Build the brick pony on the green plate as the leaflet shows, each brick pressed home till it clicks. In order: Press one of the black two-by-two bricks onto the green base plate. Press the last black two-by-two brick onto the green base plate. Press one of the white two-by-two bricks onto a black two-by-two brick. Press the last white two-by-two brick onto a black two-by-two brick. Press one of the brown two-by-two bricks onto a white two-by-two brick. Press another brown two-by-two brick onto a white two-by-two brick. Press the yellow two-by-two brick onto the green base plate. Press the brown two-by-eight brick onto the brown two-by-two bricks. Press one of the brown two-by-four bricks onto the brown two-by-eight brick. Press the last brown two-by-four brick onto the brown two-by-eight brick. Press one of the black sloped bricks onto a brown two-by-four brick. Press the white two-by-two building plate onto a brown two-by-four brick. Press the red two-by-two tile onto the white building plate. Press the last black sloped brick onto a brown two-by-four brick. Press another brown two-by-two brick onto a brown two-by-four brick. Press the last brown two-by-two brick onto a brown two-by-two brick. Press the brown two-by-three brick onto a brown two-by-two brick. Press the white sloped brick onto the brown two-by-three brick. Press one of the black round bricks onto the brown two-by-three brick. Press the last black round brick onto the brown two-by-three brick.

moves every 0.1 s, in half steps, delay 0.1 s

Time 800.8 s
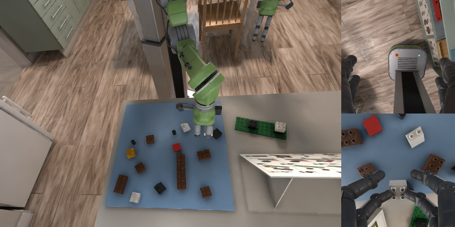C556 R515654335499600500517500599039t518472646i518528647m482517645r482482644e497609407 L592645460500600500457500410126t518574647i518426647m482426647r482574647e535599510

R606504521501512498500
R607504527499510498500
R601504534499510498500
R593504538501510498500
R577506536501508496500
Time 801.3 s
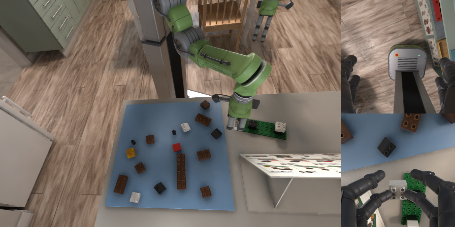C556 R543655341498600500527501596039t518472646i518528647m482517645r482482644e504611404 L592645460500600500457500410126t518574647i518426647m482426647r482574647e535599510

R559506529501506496500
R538506521
R521506514
R509504507
hold
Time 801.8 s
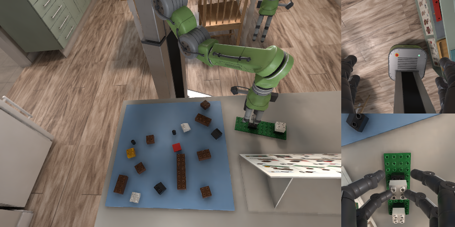C556 R555657347499600500531500595039t518472646i518528647m482517645r482482644e507612404 L592645460500600500457500410126t518574647i518426647m482426647r482574647e535599510

hold
hold
hold
R498506501500502500500
R496514499
R496516499
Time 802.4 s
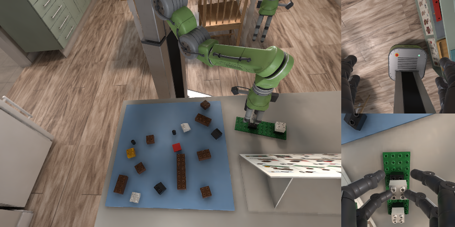C556 R555658347500600500531500595039t518472646i518528647m482517645r482482644e507612404 L592645460500600500457500410126t518574647i518426647m482426647r482574647e535599510

R496514499
R498510501
R498506501
hold
hold
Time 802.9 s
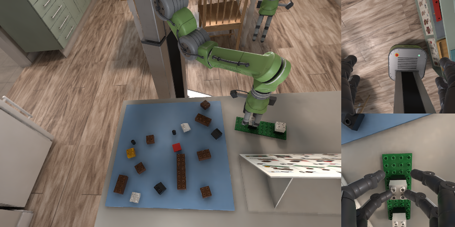C556 R555661347500600500531500595039t518472646i518528647m482517645r482482644e506613404 L592645460500600500457500410126t518574647i518426647m482426647r482574647e535599510

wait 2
R499500502
hold
R499504502
R499506502
R499510502
R498516501499500502500
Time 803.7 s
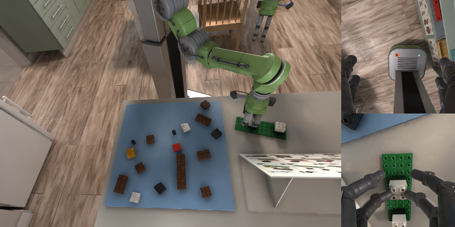C556 R555663347500600500531500595039t518472646i518528647m482517645r482482644e506614404 L592645460500600500457500410126t518574647i518426647m482426647r482574647e535599510

R498524501
R498530501501500504500
R497528503
R497524503
R498510501503500503500
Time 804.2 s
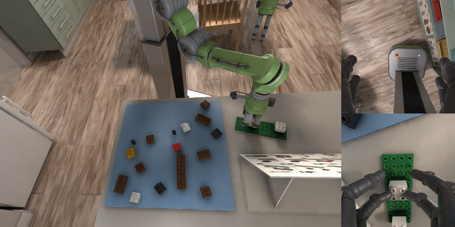C556 R555664347500600499531501595039t518472646i518528647m482518643r482481643e506614404 L592645461500600500457500410126t518574647i518426647m482426647r482574647e535599510

R498496501502500501500
R498494501
hold
R497496503
hold
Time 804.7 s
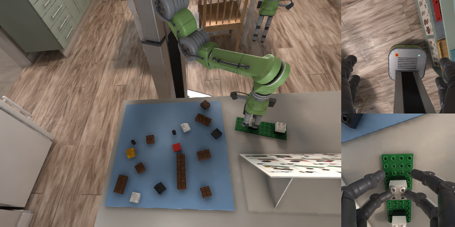C556 R555663346499600500531500595039t518472646i518528647m482517644r482482644e506614405 L592645460500600500457500410126t518574647i518426647m482426647r482574647e535599510

hold
hold
hold
Rm500510499r500490499
Rm500508498r500491499
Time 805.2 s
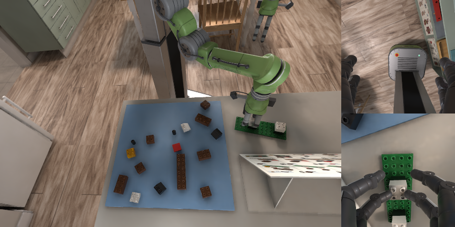C556 R555663347499600500531500595039t518472646i518528647m482518643r482482643e506614405 L592645460500600500457500410126t518574647i518426647m482426647r482574647e535599510

Rm500508498r500491499
Rm500511502r500491502
Rm500506503r500495503
Rm500502503r500498503
Rm500500502
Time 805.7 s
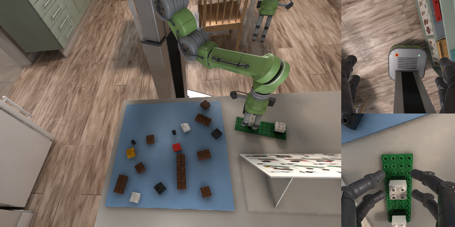C556 R555663347499600500531501595039t518472646i518528647m482530645r482469646e506614405 L592645460500600500457500410126t518574647i518426647m482426647r482574647e535599510

hold
Rm500500501
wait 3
R498490501m500498500r500502501
R495480496500502500500
R488468484500508500500
R478460473500516500500r500501500
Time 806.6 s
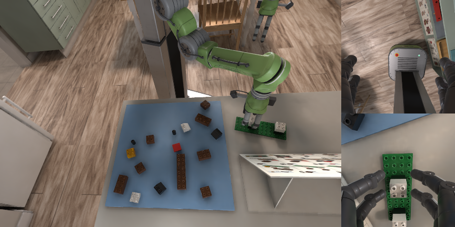C556 R554660346499600500533500595039t518472646i518528647m482528646r482472647e506613404 L592645460500600500457500410126t518574647i518426647m482426647r482574647e535599510

R470462459501526498500
R461470446500532500500
R455480438500534500500
R452484435500536500500
R450490434500536500500
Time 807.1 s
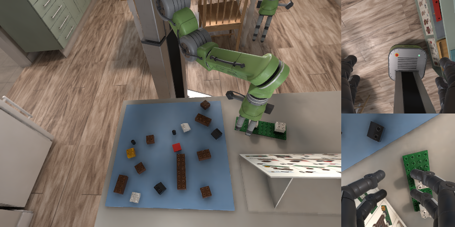C556 R545653332500600500556500583039t518472646i518528647m482528646r482472647e507609395 L592645460500600500457500410126t518574647i518426647m482426647r482574647e535599510

R448494432499536502500
R444496431498534501500
R441498430498534501500
R437500429498536499500
R435500428498536499500
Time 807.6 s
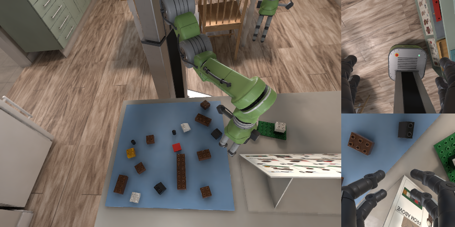C556 R530652313500600501580500560039t518472646i518528647m482528646r482472647e505606382 L592645460500600500457500410126t518574647i518426647m482426647r482574647e535599510

R431502427498534499500
R430506429498534501500
R431510433498532501500
R437512441498528501500
R448516455498522499500
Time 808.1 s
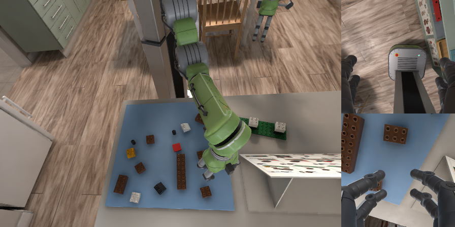C556 R512654293500600501595500532039t518472646i518528647m482528646r482472647e500601367 L592645460500600500457500410126t518574647i518426647m482426647r482574647e535599510

R459518468498516499500
R476518483
R489514493498504501500
hold
R499500504498500499500
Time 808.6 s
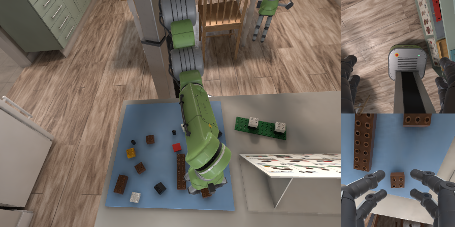C556 R505659286500600501598500522039t518472646i518528647m482528646r482472647e498599363 L592645460500600500457500410126t518574647i518426647m482426647r482574647e535599510

R501498504
hold
hold
hold
hold
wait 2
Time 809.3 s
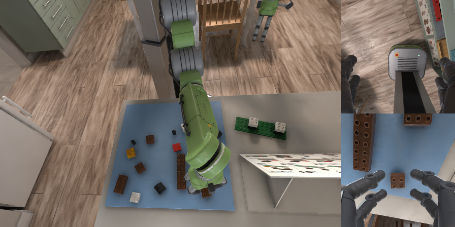C556 R505659287500600500597500522039t518472646i518528647m482528646r482472647e498600364 L592645460500600500457500410126t518574647i518426647m482426647r482574647e535599510

R497508503
R496522505
R497530503500502500500
R499530504
R499522502
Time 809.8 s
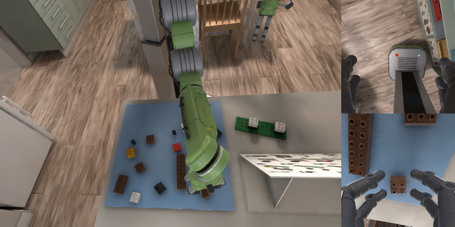C556 R505665287500600500598500522039t518472646i518528647m482528646r482472647e498601364 L592645460500600500457500410126t518574647i518426647m482426647r482574647e535599510

R499516502
hold
hold
R499498504
hold
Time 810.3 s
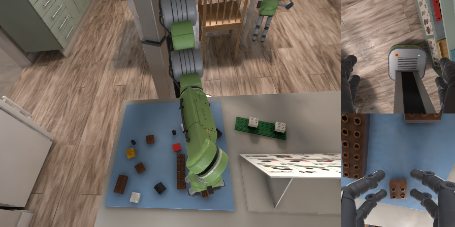C556 R505668287500600500598500521039t518472646i518528647m482528646r482472647e498601364 L592645460500600500457500410126t518574647i518426647m482426647r482574647e535599510

Rm500491500r500508500
Rm500486498r500515497
Rm500483495r500517495
Rm500483494r500517494
Rm500484493r500516493
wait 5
R499490504
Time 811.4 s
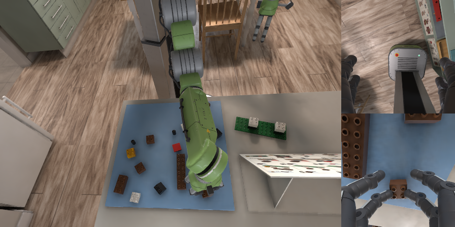C556 R505667287500600500598500521039t518472646i518528647m482518645r482483645e498601364 L592645460500600500457500410126t518574647i518426647m482426647r482574647e535599510

R501478504
R508458510500496500500
R517442519500494500500
R531436538500488500500
R548436553500482500500
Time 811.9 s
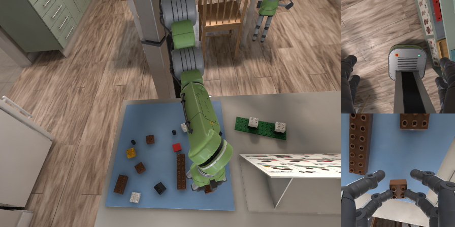C556 R508657291500600499597500526039t518472646i518528647m482518645r482483645e499602368 L592645460500600500457500410126t518574647i518426647m482426647r482574647e535599510

R559444566502478501500
R565454572502476501500
R569466575502472501500
R572474576502468501500
R574480576502466501500
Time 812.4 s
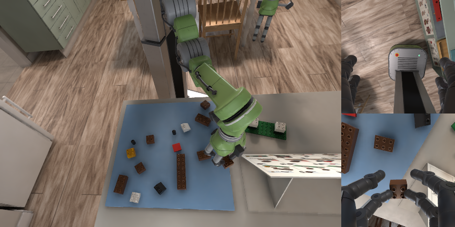C556 R526645309500600499588501548039t518472646i518528647m482518645r482483645e505605381 L592645460500600500457500410126t518574647i518426647m482426647r482574647e535599510

R577486575502466501500
R576494569502464499500
R578498565502462499500
R579500559502462501500
R581502553502464501500
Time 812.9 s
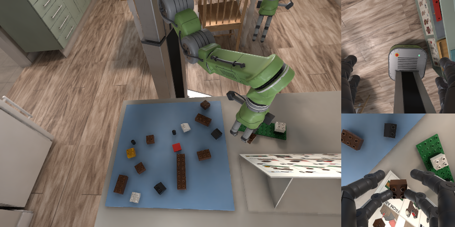C556 R546644327499600499567501574039t518472646i518528647m482518645r482483645e510605391 L592645460500600500457500410126t518574647i518426647m482426647r482574647e535599510

R585504546502464499500
R588506543502464499500
R587510537501466498500
R583514531501470498500
R568518525501476498500
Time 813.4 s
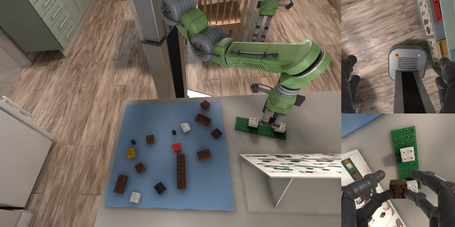C556 R570647337499600500540500591039t518472646i518528647m482518645r482483645e520605391 L592645460500600500457500410126t518574647i518426647m482426647r482574647e535599510

R551520518499482498500
R530518510499490498500
R513514506
R501508502501498498500
hold
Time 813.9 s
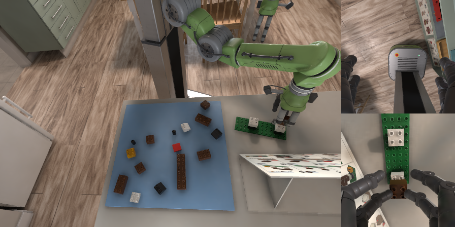C556 R578651339500600500532500595039t518472646i518528647m482518645r482483645e523606391 L592645460500600500457500410126t518574647i518426647m482426647r482574647e535599510

hold
hold
R500510500
R500520500
R500520500
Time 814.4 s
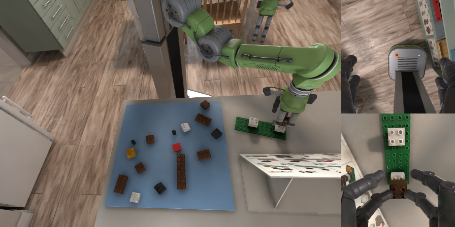C556 R578654339500600500531500595039t518472646i518528647m482518645r482483645e523606391 L592645460500600500457500410126t518574647i518426647m482426647r482574647e535599510

R500514500
R498508501
R498504501
R498502501
hold
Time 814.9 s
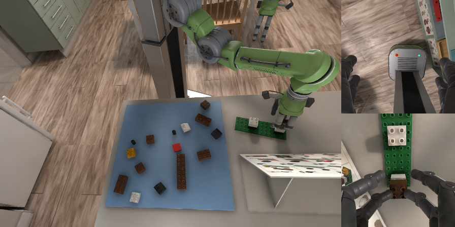C556 R578656339500600500531500595039t518472646i518528647m482518645r482483645e523607391 L592645460500600500457500410126t518574647i518426647m482426647r482574647e535599510

hold
R499500502500498500500
R499502502
R499504502
R499506502
R499510502
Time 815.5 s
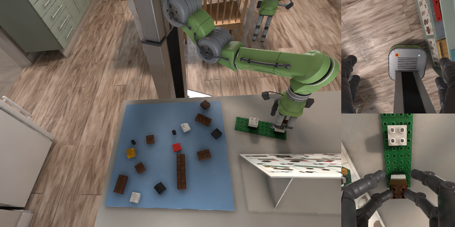C556 R578657339500600500531500595039t518472646i518528647m482518645r482483645e523608391 L592645460500600500457500410126t518574647i518426647m482426647r482574647e535599510

R497516503499500502500
R497526503501500504500
R497532503
R498528501503500505500
R498526501503500505500
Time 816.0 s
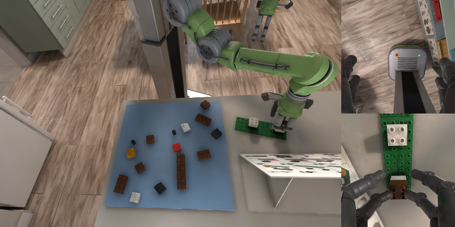C556 R578659339500600499531501595039t518472646i518528647m482518644r482482644e524608391 L592645461500600500457500410126t518574647i518426647m482426647r482574647e535599510

R498512501501500502500
R497498503502500501500
R498496501502500501500
R498496501500500500500
hold
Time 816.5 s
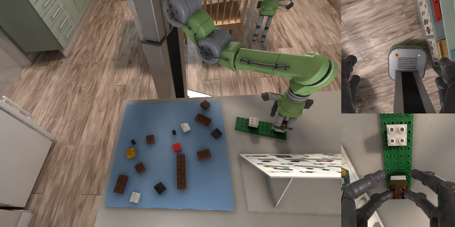C556 R578658339500600500531500595039t518472646i518528647m482518644r482483644e523608392 L593645460500600500457500410126t518574647i518426647m482426647r482574647e535599510

hold
hold
hold
hold
Rm500510500r500490500
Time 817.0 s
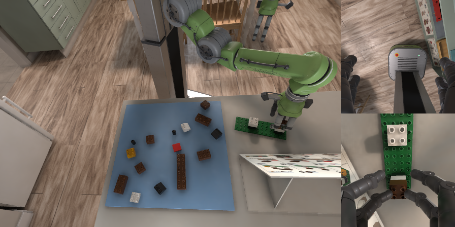C556 R578658339500600500531500595039t518472646i518528647m482518645r482483645e523608392 L592645460500600500457500410126t518574647i518426647m482426647r482574647e535599510

Rm500509499r500491499
Rm500508498r500491498
Rm500510501r500490501
Rm500506502r500495502
Rm500503503r500497503
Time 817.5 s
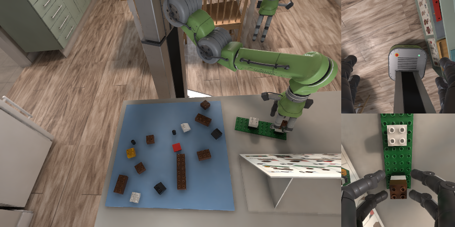C556 R578658339500600500531500595039t518472646i518528647m482529644r482471644e523608392 L592645460500600500457500410126t518574647i518426647m482426647r482574647e535599510

Rr500500502
Rr500501501
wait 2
R499488502m500498500r500502500
R498480501
R487476494500498500500
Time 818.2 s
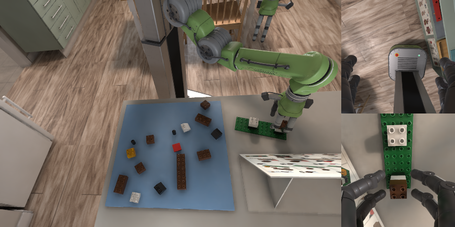C556 R578657339500600500531500595039t518472646i518528647m482529646r482471646e523607392 L592645460500600500457500410126t518574647i518426647m482426647r482574647e535599510

R471476486
R449480474500496500500
R430484462500494500500
R414488458500492500500
R405492455499490502500
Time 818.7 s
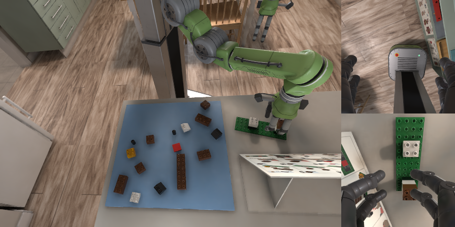C556 R566652332500600500527500596039t518472646i518528647m482528646r482472646e517607390 L592645460500600500457500410126t518574647i518426647m482426647r482574647e535599510

R399494460499490502500
R398494464499492502500
R396496469499492502500
R395496475499490502500
R393498481500490500500
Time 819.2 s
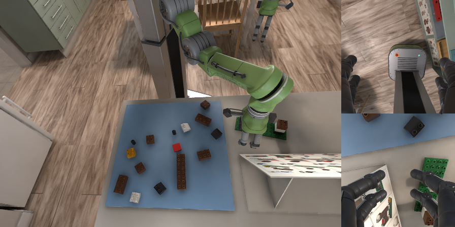C556 R539651322500600500519500598039t518472646i518528647m482528646r482472646e506607390 L592645460500600500457500410126t518574647i518426647m482426647r482574647e535599510

R392498485500490500500
R393498489499490502500
R393498496499492502500e468490512 Le500502500
R392500501499492502500
R391500505499490502500
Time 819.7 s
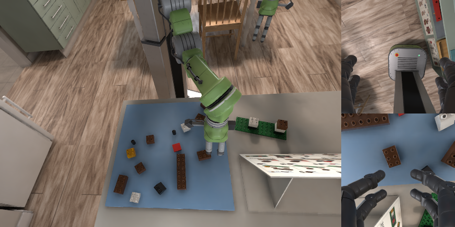C556 R510650318501600500510500600039t518472646i518528647m482528646r482472646e496605393 L592645460500600500457500410126t518574647i518426647m482426647r482574647e536599510

R391500511499490502500
R391500518499490502500
R394502523499490502500
R395506527499490502500
R396508531499490502500
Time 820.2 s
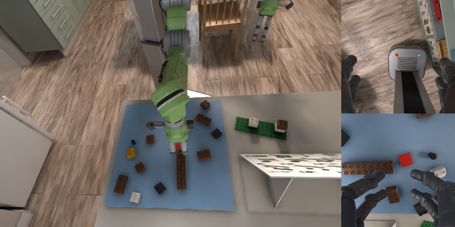C556 R481651322501600499500501600039t518472646i518528647m482528646r482472646e489605397 L592645460500600500457500410126t518574647i518426647m482426647r482574647e536599510

R399508536501490502500
R406512540501490502500
R414514541499490502500
R430518537499492502500
R448518529499494502500
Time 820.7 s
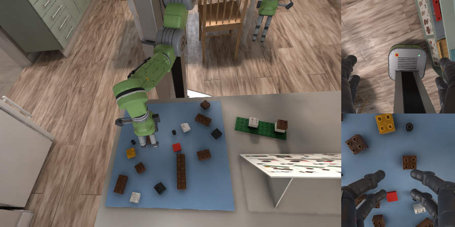C556 R456655331500600499491501600039t518472646i518528647m482528646r482472646e484606402 L592645460500600500457500410126t518574647i518426647m482426647r482574647e536599510

R470518519
R485516510
hold
R499502502
hold
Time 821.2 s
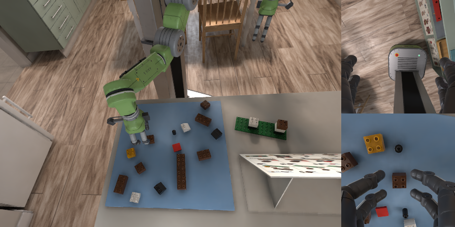C556 R450659334500600499489501599039t518472646i518528647m482528646r482472646e484607403 L592645460500600500457500410126t518574647i518426647m482426647r482574647e536599510

hold
R499510504e498514499
R496524505e500516500
R496530505
R499530504
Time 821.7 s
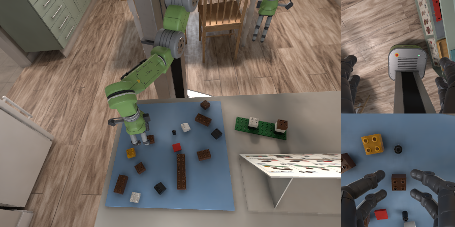C556 R449662335500600499489501599039t518472646i518528647m482528646r482472646e484609403 L592645460500600500457500410126t518574647i518426647m482426647r482574647e536600510

R501526502500500500500
R501518502
R499508502
R499502502
hold
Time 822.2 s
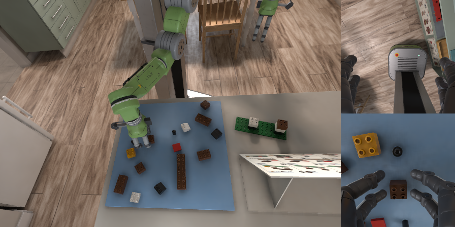C556 R449668335500600500489500599039t518472646i518528647m482528646r482472646e484611403 L592645460500600500457500410126t518574647i518426647m482426647r482574647e536600509

hold
Rm500492502r500508502
Rm500483495r500517495
Rm500483495r500517495
Rm500483494r500517494
Rm500484493r500516493
hold
